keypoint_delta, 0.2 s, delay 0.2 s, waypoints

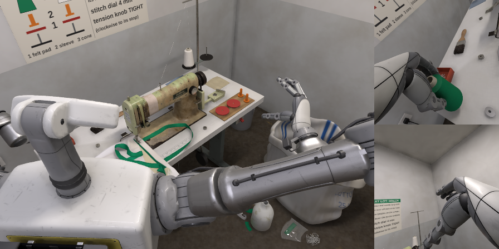R 251 532 718, -54 21 82, 45 -75 49, 104, tips 9 -10 133, 25 112 135, 6 113 135, -11 113 131. L -660 891 903, -2 99 14, -2 14 -99, 49, tips 13 -17 134, 26 -82 135, 6 -82 135, -11 -47 60. Base. Camera 1776, -2 66 75, 100 4 0

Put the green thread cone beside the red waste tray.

R501500502501502498499502499t500500500i500500500m500500500r500500500 L486540494504497514504502485t500492499i500504500m500503500r500501500 B500500500
